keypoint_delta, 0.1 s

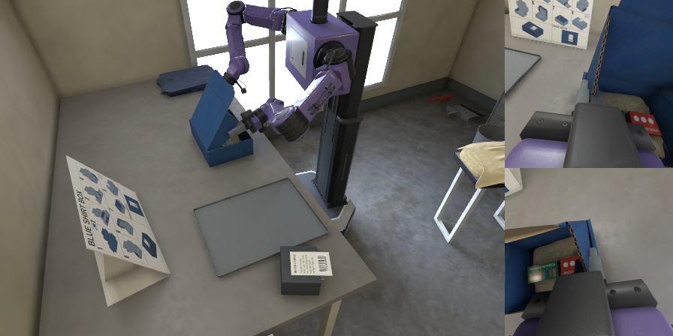R -220 745 1304, -64 72 -27, -35 3 94, 6. L -123 755 1075, -87 28 -40, -43 -2 90, 6. Base. Camera 894, -3 66 75, 100 5 0

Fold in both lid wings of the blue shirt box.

R508514506490488500493487488 L508518498497485497491484508 B500500500
